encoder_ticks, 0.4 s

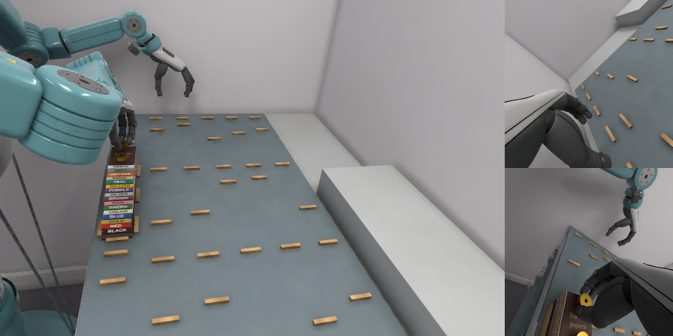R joints 68 -1 -99 94 39 -54 41, 334 168 87, 1 -1 -100, 41 91 -1, 17, tips 14 32 124, 24 63 125, 6 65 125. L joints 10 39 11 97 42 -71 -4, 473 459 104, 0 0 -100, -100 0 0, 66, tips 15 -7 124, 21 -87 126, 4 -87 125. Torso joints 364. Base. Camera 413 -629 512, 26 81 -52, 97 -24 10
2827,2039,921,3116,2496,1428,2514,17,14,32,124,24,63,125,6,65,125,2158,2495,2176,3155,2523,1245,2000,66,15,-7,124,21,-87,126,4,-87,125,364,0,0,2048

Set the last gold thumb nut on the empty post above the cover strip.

2691,1919,970,3080,2224,1030,2986,3,16,41,121,23,61,124,6,60,123,2158,2495,2177,3155,2524,1244,2000,65,15,-7,124,21,-87,126,4,-87,125,363,0,0,2048
